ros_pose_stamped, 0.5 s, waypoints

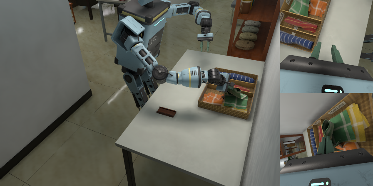R 682 -150 944, 47 60 -65, 2 -74 -67, 2. L 419 169 1012, 18 -56 -81, -98 -10 -15, 34. Base. Camera 774 -1440 1825, -41 69 -60, 88 47 -7
right_pose: {position: {x: 0.6822, y: -0.1500, z: 0.9437}, orientation: {x: -0.905, y: 0.080, z: -0.228, w: 0.350}}
right_gripper: {position: 0.0022}
left_pose: {position: {x: 0.4189, y: 0.1688, z: 1.0124}, orientation: {x: 0.691, y: -0.653, z: 0.273, w: 0.151}}
left_gripper: {position: 0.0343}
base: {forward: 0.0000, left: 0.0000, turn_left: 0.000}

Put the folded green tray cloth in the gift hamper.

right_pose: {position: {x: 0.6634, y: -0.1516, z: 0.8856}, orientation: {x: -0.920, y: 0.069, z: -0.216, w: 0.320}}
right_gripper: {position: 0.0004}
base: {forward: -0.0001, left: -0.0001, turn_left: 0.000}
